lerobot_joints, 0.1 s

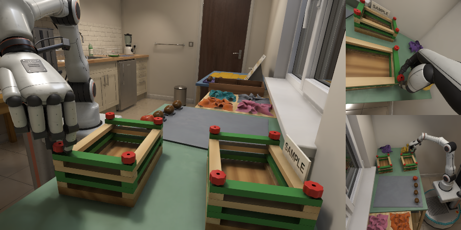R joints 70 13 91 15 58 -70, 370 -545 130, 1 0 -100, 87 -50 0, 8, tips 12 44 177, 31 83 179, 9 63 99, -14 59 87, -31 58 79. Torso joints 347. Base. Camera 689 -908 347, -18 93 -32, 98 20 4
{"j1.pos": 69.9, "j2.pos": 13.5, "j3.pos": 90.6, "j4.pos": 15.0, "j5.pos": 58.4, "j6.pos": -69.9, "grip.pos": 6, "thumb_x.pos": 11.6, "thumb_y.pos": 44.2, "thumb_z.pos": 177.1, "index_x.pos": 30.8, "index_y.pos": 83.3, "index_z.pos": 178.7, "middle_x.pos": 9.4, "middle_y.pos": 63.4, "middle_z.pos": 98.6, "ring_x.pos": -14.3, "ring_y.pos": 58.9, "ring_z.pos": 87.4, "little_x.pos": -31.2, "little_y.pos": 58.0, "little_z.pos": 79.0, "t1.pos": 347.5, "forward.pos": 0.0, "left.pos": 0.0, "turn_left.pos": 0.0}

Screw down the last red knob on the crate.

{"j1.pos": 69.8, "j2.pos": 13.4, "j3.pos": 90.6, "j4.pos": 14.9, "j5.pos": 58.4, "j6.pos": -69.8, "grip.pos": 0, "thumb_x.pos": 25.2, "thumb_y.pos": 54.3, "thumb_z.pos": 174.1, "index_x.pos": 24.7, "index_y.pos": 73.8, "index_z.pos": 175.2, "middle_x.pos": 9.3, "middle_y.pos": 63.3, "middle_z.pos": 98.6, "ring_x.pos": -14.4, "ring_y.pos": 58.8, "ring_z.pos": 87.1, "little_x.pos": -30.8, "little_y.pos": 58.0, "little_z.pos": 79.1, "t1.pos": 347.5, "forward.pos": 0.0, "left.pos": -0.2, "turn_left.pos": 0.0}
